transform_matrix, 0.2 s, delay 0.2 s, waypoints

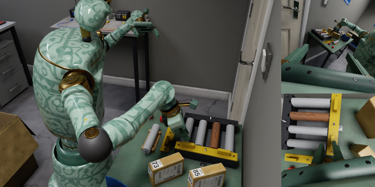R 515 -330 98, 43 -4 -90, -5 -100 2, 24. L 409 331 237, 25 -95 -17, -95 -28 17, 110. Base. Camera 358 -1017 760, 0 83 -56, 100 -3 -4
right matrix: 0.901 -0.054 0.430 0.515 -0.042 -0.998 -0.037 -0.330 0.431 0.015 -0.902 0.098; gripper: 0.024
left matrix: 0.210 -0.945 0.249 0.409 -0.116 -0.277 -0.954 0.331 0.971 0.172 -0.168 0.237; gripper: 0.110
base: 0.000 0.000 0.000

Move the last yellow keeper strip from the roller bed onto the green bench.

right matrix: 0.811 -0.339 0.477 0.529 -0.291 -0.941 -0.175 -0.344 0.508 0.003 -0.861 0.102
left matrix: 0.210 -0.945 0.250 0.409 -0.116 -0.278 -0.954 0.331 0.971 0.171 -0.168 0.237
